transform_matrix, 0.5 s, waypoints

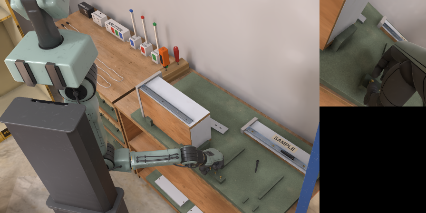R 291 -359 809, -3 -5 -100, 83 -55 0, 5, tips 22 39 129, 24 73 131, 8 53 90, -14 49 80. Base. Camera -665 -580 2252, 64 28 -71, 27 -95 -13
matrix: 0.553 0.833 -0.034 0.291 0.831 -0.554 -0.049 -0.359 -0.060 -0.001 -0.998 0.809; gripper: 0.005; thumb: 0.022 0.039 0.129; index: 0.024 0.073 0.131; middle: 0.008 0.053 0.090; ring: -0.014 0.049 0.080
base: 0.000 0.000 0.000

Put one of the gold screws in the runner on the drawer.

matrix: 0.560 0.828 -0.030 0.291 0.827 -0.561 -0.039 -0.359 -0.049 -0.003 -0.999 0.809; gripper: 0.000; thumb: 0.022 0.046 0.129; index: 0.024 0.065 0.131; middle: 0.008 0.052 0.090
base: 0.000 0.000 -0.001
